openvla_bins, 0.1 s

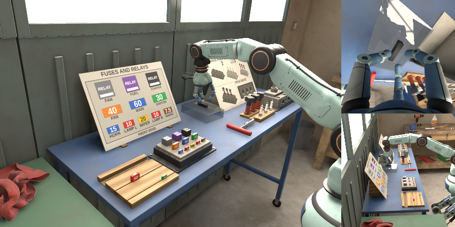R 167 -74 1301, 12 87 49, 75 -40 53, 36, tips 0 -26 147, 23 13 146, -22 13 146. Base. Camera 507, 4 -92 -38

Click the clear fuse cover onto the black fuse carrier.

128 131 129 128 128 128 65 128 128 128 128 128 128 128 128 128 128 128 128
